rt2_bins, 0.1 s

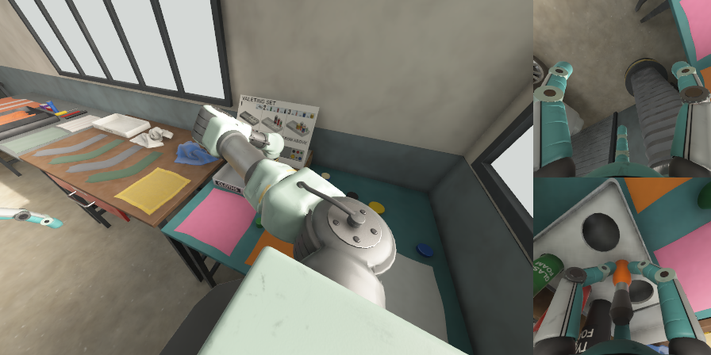R 345 -594 67, 0 0 -100, 80 60 0, 18, tips 0 -18 146, 15 9 146, -14 8 146. L 550 46 348, 0 0 -100, 0 -100 0, 142, tips 0 82 147, 71 -41 147, -71 -41 147. Base. Head -60 42. Camera 69 -75 663, 37 -64 -67, -87 -50 0

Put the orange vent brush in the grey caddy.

0 128 128 128 128 128 128 228 128 123 130 135 132 132 122 132 131 128 128 128 128 128 128 0 128 128 128 128 128 128 128 128 128 128 128 128 128 128
